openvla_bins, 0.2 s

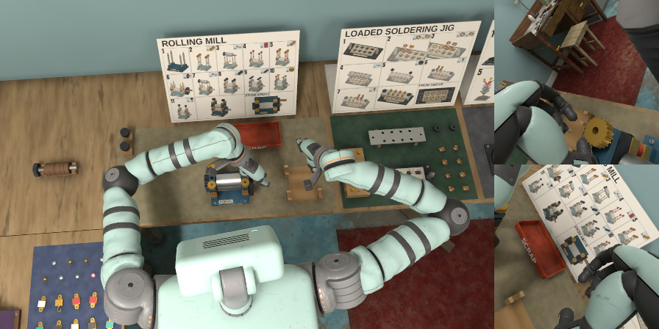R 163 -16 1225, 0 33 94, -43 -85 30, 23, tips 13 15 90, 13 64 92, 5 37 62. L 19 47 1280, 0 33 95, -90 -42 14, 14, tips 13 -21 90, 14 -59 92, 6 -37 62. Base. Camera 1364, 1 -32 -95

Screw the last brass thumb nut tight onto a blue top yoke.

128 128 128 128 128 128 72 128 128 128 128 128 128 128 128 128 127 128 128 128 128 128 50 129 129 128 128 128 128 128 128 128 128 128 128
